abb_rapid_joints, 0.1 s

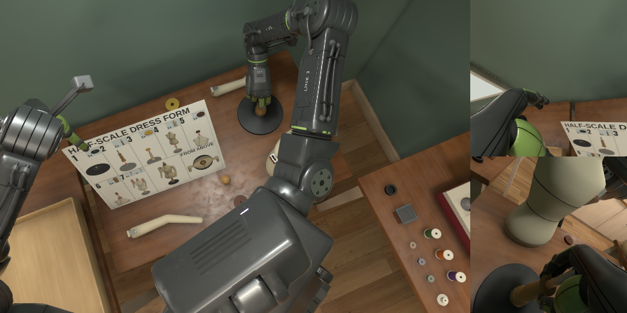R joints -49 124 -5 90 -27 68 25, 290 -448 140, 0 0 -100, -69 72 0, 18, tips 13 30 124, 24 63 126, 6 62 125, -10 40 62, -21 40 55. L joints 114 17 -78 92 77 -98 72, 492 7 491, 0 0 -100, -100 0 0, 96, tips 15 12 123, 23 -106 124, 6 -106 125, -10 -40 66, -21 -39 59. Torso joints 466. Base. Camera 69 -40 1109, 17 -19 -97, -79 -61 -1
T_ROB_R: MoveAbsJ [-49.2,124.0,-4.9,90.3,-26.7,67.9,25.4], vmax, fine, tool0;
T_ROB_R: g_MoveTo 17.6;
T_ROB_R: Set_thumb [13.4,29.8,123.9];
T_ROB_R: Set_index [24.4,63.3,125.7];
T_ROB_R: Set_middle [6.4,61.5,124.6];
T_ROB_R: Set_ring [-10.0,39.8,61.7];
T_ROB_R: Set_little [-20.9,39.9,55.4];
T_ROB_L: MoveAbsJ [113.7,17.3,-77.8,91.8,77.5,-98.3,72.2], vmax, fine, tool0;
T_ROB_L: g_MoveTo 96.0;
T_ROB_L: Set_thumb [15.1,12.3,123.0];
T_ROB_L: Set_index [23.2,-105.5,124.3];
T_ROB_L: Set_middle [5.9,-106.2,125.3];
T_ROB_L: Set_ring [-10.2,-39.8,65.9];
T_ROB_L: Set_little [-21.3,-39.3,59.4];
Set_torso [466.4];
Set_base [0.0,0.0,0.0];

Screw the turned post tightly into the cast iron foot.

T_ROB_R: MoveAbsJ [-37.9,117.7,-15.7,93.0,-17.0,59.3,39.6], vmax, fine, tool0;
T_ROB_R: g_MoveTo 2.8;
T_ROB_R: Set_thumb [17.1,40.9,121.3];
T_ROB_R: Set_index [22.6,55.3,123.3];
T_ROB_R: Set_middle [6.4,56.5,122.5];
T_ROB_R: Set_ring [-10.0,39.8,58.7];
T_ROB_R: Set_little [-20.4,40.0,54.0];
T_ROB_L: MoveAbsJ [113.8,17.4,-77.8,91.9,77.5,-98.4,72.2], vmax, fine, tool0;
T_ROB_L: Set_thumb [15.1,12.0,123.1];
T_ROB_L: Set_index [23.1,-105.7,124.2];
T_ROB_L: Set_middle [6.0,-106.2,125.3];
T_ROB_L: Set_ring [-10.3,-40.5,66.4];
T_ROB_L: Set_little [-20.7,-38.9,59.6];
Set_base [-0.1,0.1,0.0];
